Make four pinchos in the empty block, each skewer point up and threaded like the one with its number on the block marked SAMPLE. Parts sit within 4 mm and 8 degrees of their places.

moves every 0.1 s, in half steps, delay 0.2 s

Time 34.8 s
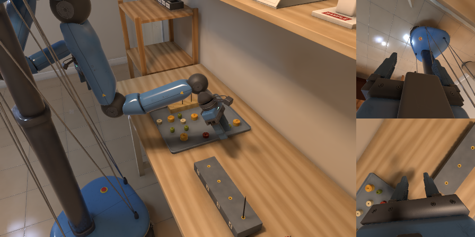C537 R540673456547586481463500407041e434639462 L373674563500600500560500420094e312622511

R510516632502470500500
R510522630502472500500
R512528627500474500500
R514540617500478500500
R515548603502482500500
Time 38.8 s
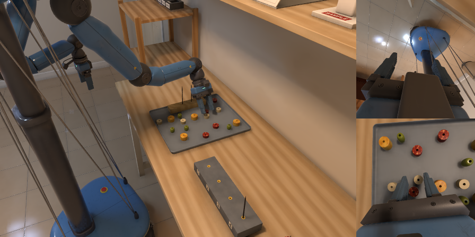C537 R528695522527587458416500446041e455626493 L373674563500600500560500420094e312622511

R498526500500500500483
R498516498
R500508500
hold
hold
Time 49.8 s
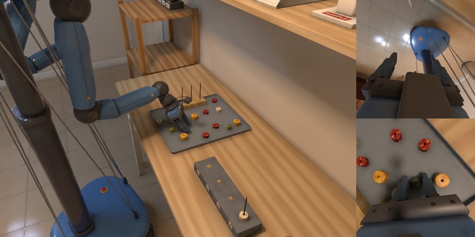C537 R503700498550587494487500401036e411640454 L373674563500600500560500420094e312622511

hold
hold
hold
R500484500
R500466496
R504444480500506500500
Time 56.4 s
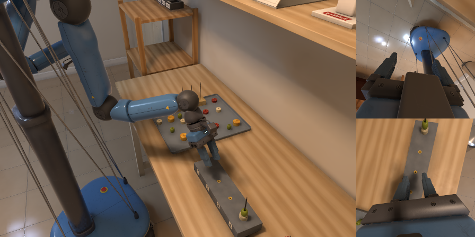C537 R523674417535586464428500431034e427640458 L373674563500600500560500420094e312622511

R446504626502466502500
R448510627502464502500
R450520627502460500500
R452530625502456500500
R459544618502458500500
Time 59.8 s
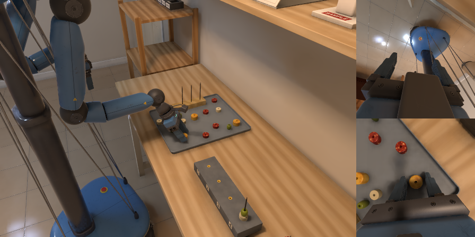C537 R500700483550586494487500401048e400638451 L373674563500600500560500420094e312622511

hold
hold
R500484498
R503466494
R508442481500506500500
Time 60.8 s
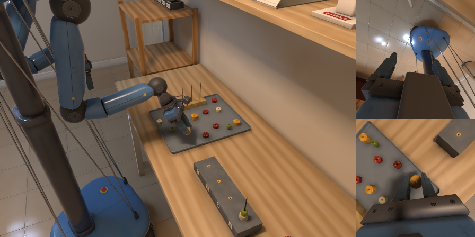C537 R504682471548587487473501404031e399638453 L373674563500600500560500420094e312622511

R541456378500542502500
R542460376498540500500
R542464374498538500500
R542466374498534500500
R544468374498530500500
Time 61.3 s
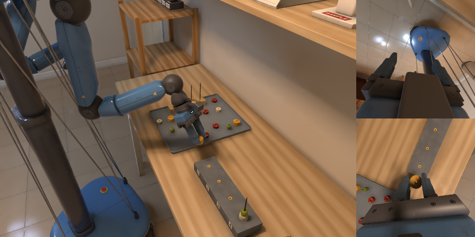C537 R515668438540587470439501421031e413640461 L373674563500600500560500420094e312622511

R546472377498528500500
R545476381498526500500
R544482389498524500500
R542490406498520500500
R535496428498514500500
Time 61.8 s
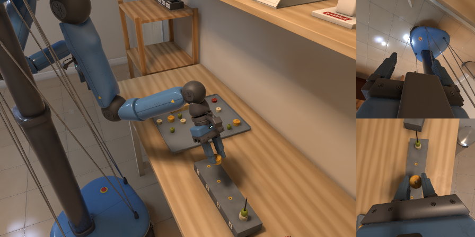C537 R525661408531587461421501438031e436639455 L373674563500600500560500420094e313622511

R524500453
R516500472500502500500
R507500489
hold
hold
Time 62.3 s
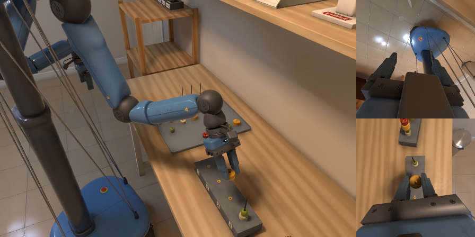C537 R534660390526587458415500447031e449634447 L373674563500600500560500420094e312622511

hold
hold
R517500476
R532500452
R538502440
R537506442
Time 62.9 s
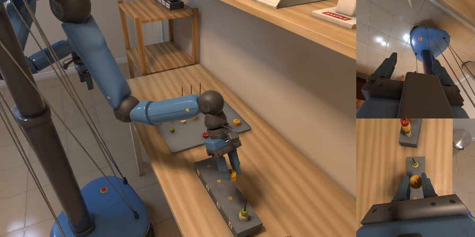C537 R535660388526587458415500447031e451633445 L373674563500600500560500420094e312622511

R530506455
R520506472
R508510487
R500514496
R500516500
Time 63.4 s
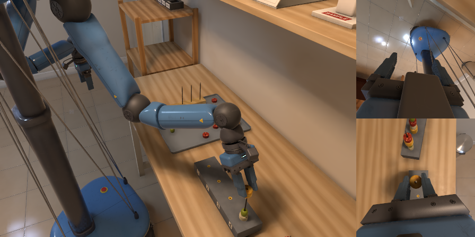C537 R544662375526587458415500447031e460627438 L373674563500600500560500420094e312622511

R500520500
R500536500
R500552500
R498556500
R498552500500500500515
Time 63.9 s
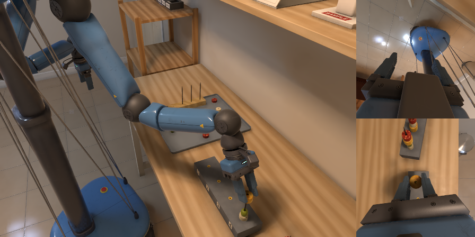C537 R544668374526587458415500447031e460627438 L373674563500600500560500420094e312622511

R500536500
R500518500
hold
hold
hold
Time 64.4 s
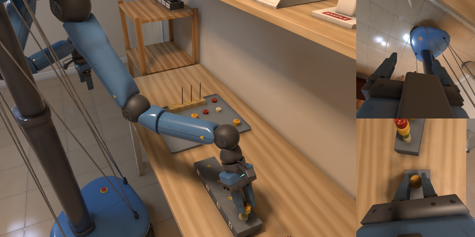C537 R544680374526587458415500447036e459628438 L373674563500600500560500420094e312622511

hold
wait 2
R495490511
R487480525
R476468547500498500500
R466462574500494500500
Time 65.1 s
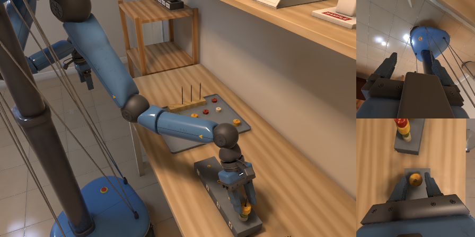C537 R543679376526587458415500447046e458628439 L373674563500600500560500420094e312622511

R465468600500486500500
R467478619500478500497
R468490627500476500500
R472500627500476500500
R476504628500474500500
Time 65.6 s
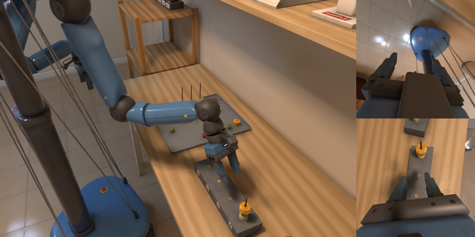C537 R535671401532587461422500437046e445636450 L373674563500600500560500420094e312622511

R476506630500472500500
R476510630502470500500
R476512630502468500500
R478514630500466500500
R480518630500466500500
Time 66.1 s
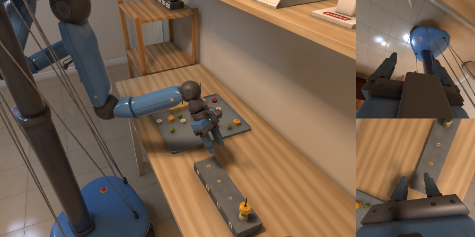C537 R528672433540586469439500421043e428640459 L373674563500600500560500420094e312622511

R482524631502466500500
R484530629502464500500
R487544619502466500500
R493556604502472500500
R500560577502480500500
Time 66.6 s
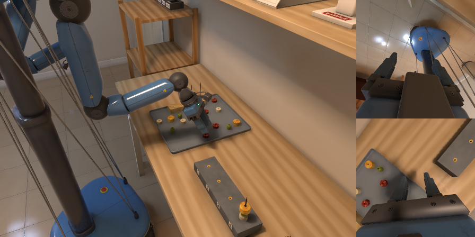C537 R522679472548586484470500405043e418640460 L373674563500600500560500420094e312622511

R506558547502488500500
R507544523502494500500
R505528509
R502514502
hold
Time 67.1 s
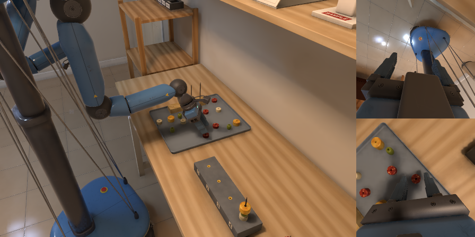C537 R523693486549587491483500402043e420640461 L373674563500600500560500420094e312622511

hold
R506514499
R512526498
R510528499
R504526500500500500484
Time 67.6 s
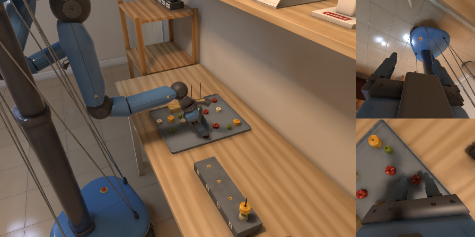C537 R524696486549587492483500401043e420640461 L373674563500600500560500420094e312622511

R502516500
R500506500
hold
hold
hold
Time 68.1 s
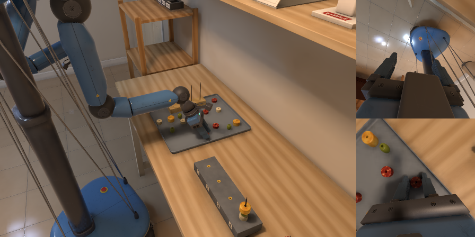C537 R525701486549587492483500401029e422640462 L373674563500600500560500420094e312622511

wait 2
R500486498
R499466494
R501442480500506500500
R501424460500512500500
R503420430500520500500
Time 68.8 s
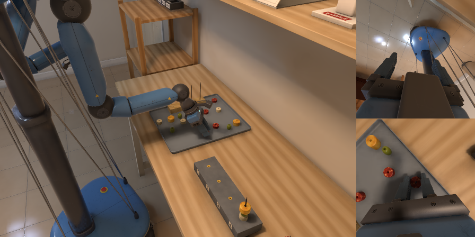C537 R525696485549587491482500402029e422640461 L373674563500600500560500420094e312622511

R504426402500528500500
R504438386498532500500
R505448378498534500500
R504456373500536502500
R504460372500538502500
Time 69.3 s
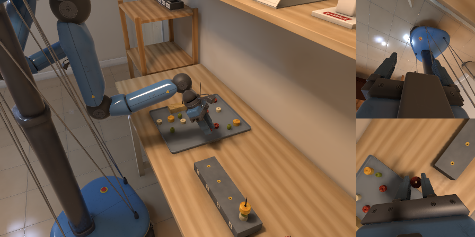C537 R525676461546587480460501408029e421640461 L373674563500600500560500420094e312622511

R504464370498536500500
R506466370498536500500
R508468370498536500500
R510470368498534500500
R516478375498530502500
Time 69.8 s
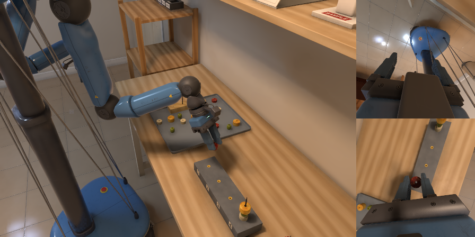C537 R526666429538587468434501425029e429640459 L373674563500600500560500420094e312622511

R521482384498526500500
R522490402498520500500
R524496424500514500500
R520500452500508500500
R513502473
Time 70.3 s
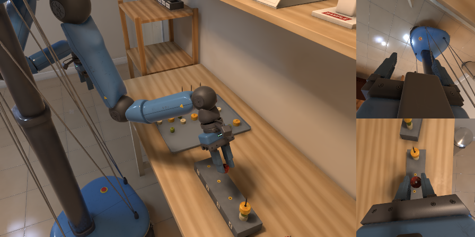C537 R531661395527587459416500445029e444636450 L373674563500600500560500420094e312622511

R505500489498500500500
hold
R500500500
hold
hold
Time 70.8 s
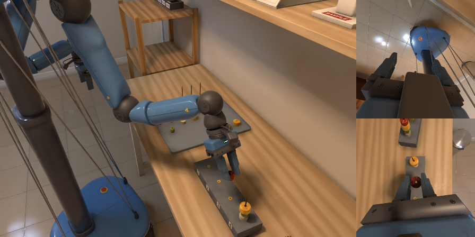C537 R534661390527587458415500447029e449634446 L373674563500600500560500420094e312622511

hold
R517500476
R532500452
R537502442
R537504444
R530506455
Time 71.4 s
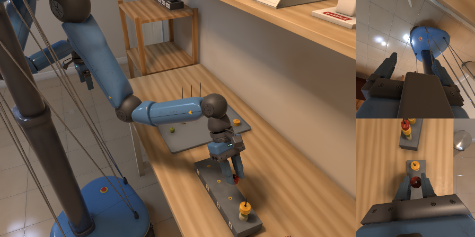C537 R537661385527587458415500447029e453632444 L373674563500600500560500420094e312622511

R520508472
R508510487
R500512496
R500516500
R500522500
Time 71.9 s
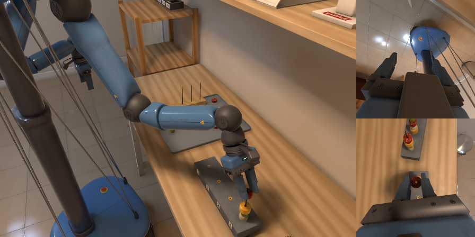C537 R545664374526587458415500447029e460627437 L373674563500600500560500420094e312622511

R500540500
R498554500500500500513
R498542500
R500520500
hold
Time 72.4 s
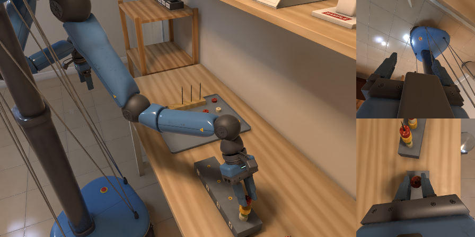C537 R544673374526587458415500447029e459628438 L373674563500600500560500420094e312622511

hold
R500498500
hold
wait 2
R495490509
R485480522
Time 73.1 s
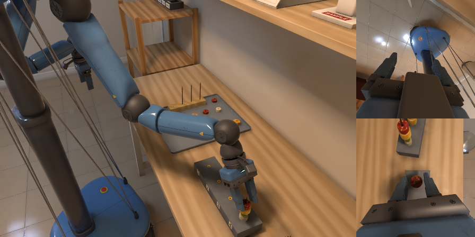C537 R544675374527587458415500447042e459628438 L373674563500600500560500420094e312622511

R472468547500496500500
R461462574500492500500
R452470597500488500500
R446482610500482500482
R445490616500480502500
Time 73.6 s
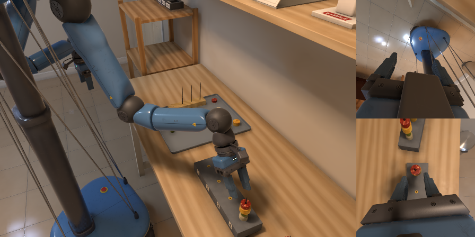C537 R539669384528586458417500445042e452633444 L373674563500600500560500420094e312622511

R445496618500480502500
R445500618502480500500
R445502618502478500500
R445504618500474500500
R445506618500470500500
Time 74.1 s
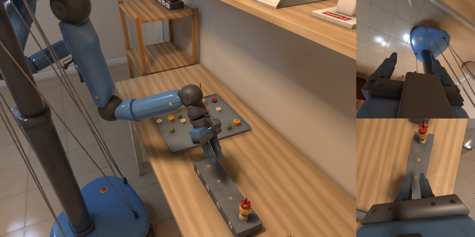C537 R524666416535586464428500431024e430640457 L373674563500600500560500420094e312622511

R445508618502468500500
R445508620502466500500
R447510620500462502500
R447512620500460502500
R448512623502456500500
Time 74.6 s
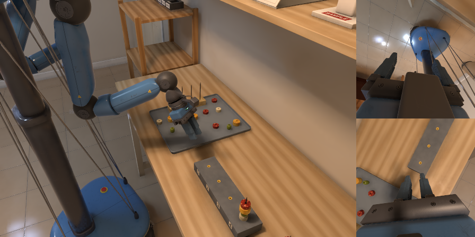C537 R510667445543586473447500415024e406640460 L373674563500600500560500420094e312622511

R448512625502452500500
R450512627502450500500
R452512627502450500500
R456514629502450500500
R460514630502450500500
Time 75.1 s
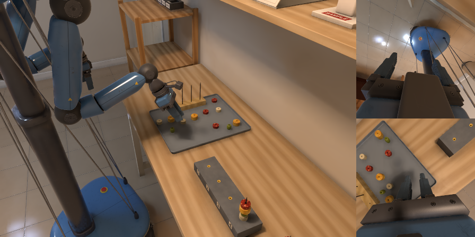C537 R494670482550586494489499401024e396637448 L373674563500600500560500420094e312622511

R465514633502454500500
R471516631502460502500
R484518627500468502500
R499518619500476500500
R516518595502484500500
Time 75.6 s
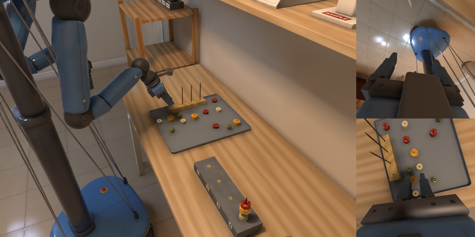C537 R484673513549586514528500404024e407639446 L373674563500600500560500420094e312622511

R528516568502488500500
R527512540
R522506519
R511502507
hold
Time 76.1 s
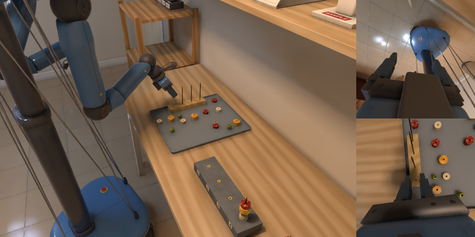C537 R487678539545586522545499411024e418640460 L373674563500600500560500420094e312622511

hold
R521508513
R542516521
R544514522
R534510518
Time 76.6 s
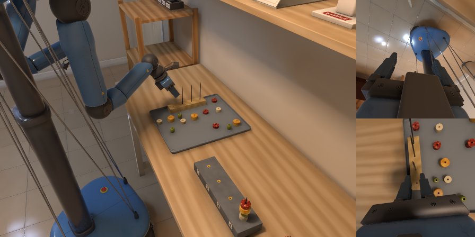C537 R491679541545586523545500411024e420640462 L373674563500600500560500420094e312622511

R519504510
R506500503
hold
R498498498500500500476
hold
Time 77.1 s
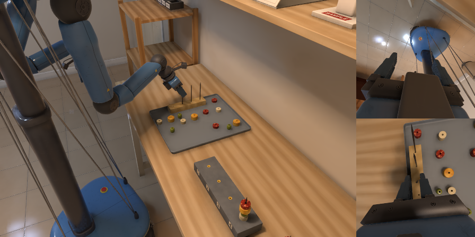C537 R498682545545586522545500411024e425640468 L373674563500600500560500420094e312622511

hold
hold
hold
hold
hold
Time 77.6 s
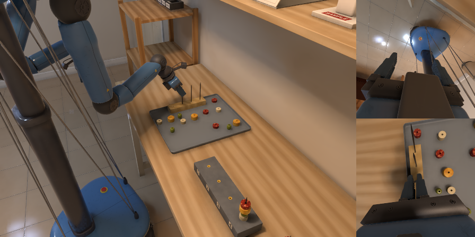C537 R498682545545586522545500411008e424640468 L373674563500600500560500420094e312622511

hold
R500492500
R500482500
R500466500
R500452498
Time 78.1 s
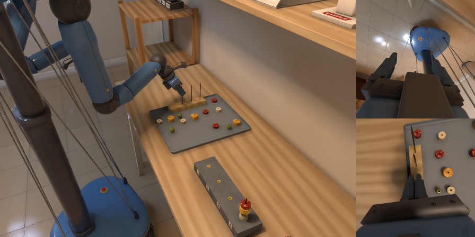C537 R498681545545586523545500411007e424640468 L373674563500600500560500420094e312622511

R501436490
R505426478500504500500
R510430451500512500500
R516440419500518500500
R521456396500524500500
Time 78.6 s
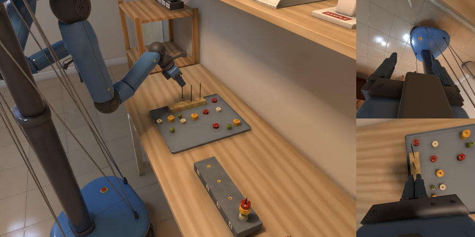C537 R499667542545586522544500410007e425640469 L373674563500600500560500420094e312622511

R523472380498530502500
R524484374498534500500
R524492372498536500500
R522496370498538500500
R522500370500540500500
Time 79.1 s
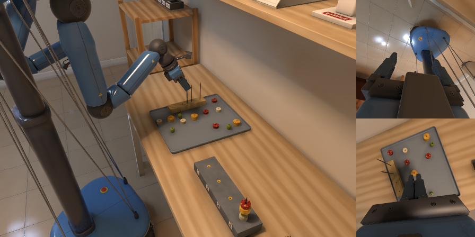C537 R505655511549587509518501402007e421640462 L373674563500600500560500420094e313622511

R522504370500540500500
R522506370498542500500
R522506370498542500500
R522508370498542500500
R524510370498542500500
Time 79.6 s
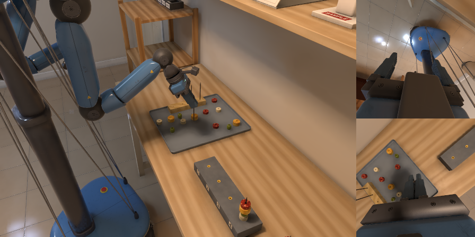C537 R511655475549587491481501402007e414640459 L373674563500600500560500420094e312622511

R524510372498540500500
R524512372498538500500
R524514372498536500500
R526518372498534500500
R528520374498530500500
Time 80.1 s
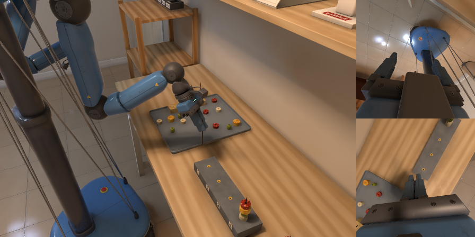C537 R517658443543587476449501414007e419640460 L373674563500600500560500420094e312622511

R531524383498526500500
R531530395498524500500
R528534419500518500500
R525534443500512500500
R519526464
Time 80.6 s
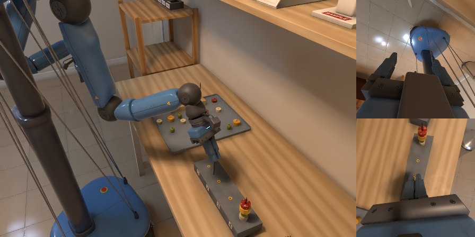C537 R524664411535587464428500431007e432639456 L373674563500600500560500420094e313622511

R512518481498502500500
R507508493
hold
hold
R516502482
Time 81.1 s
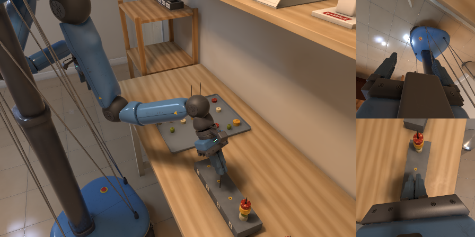C537 R529670402533587462424500435007e438638453 L373674563500600500560500420094e312622511

R532504466
R535504464
R528504471
R516506482
R507506491
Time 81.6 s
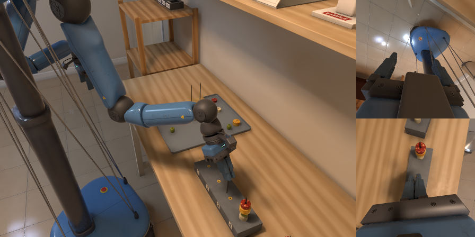C537 R535671396532587462424500435007e443636450 L373674563500600500560500420094e312622511

R502508498
R500508500
R500512500
R500514500
R500510500
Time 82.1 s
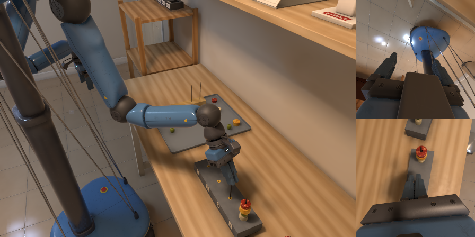C537 R537673394533587462424500435007e446635448 L373674563500600500560500420094e312622511

hold
hold
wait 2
R500518500
R500534500500500500527
R500530500
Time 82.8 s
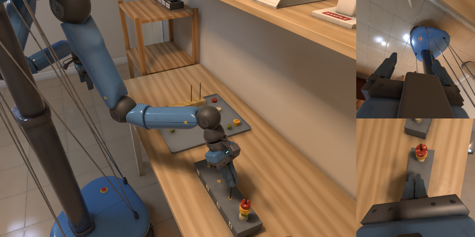C537 R537675394533587462424500435007e445636448 L373674563500600500560500420094e312622511

R500516500
hold
hold
hold
hold
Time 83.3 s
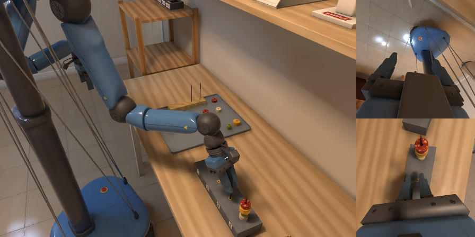C537 R537681394532587462424500435021e445636449 L373674563500600500560500420094e312622511

hold
hold
R493490509
R485478524
R482468550500498500500
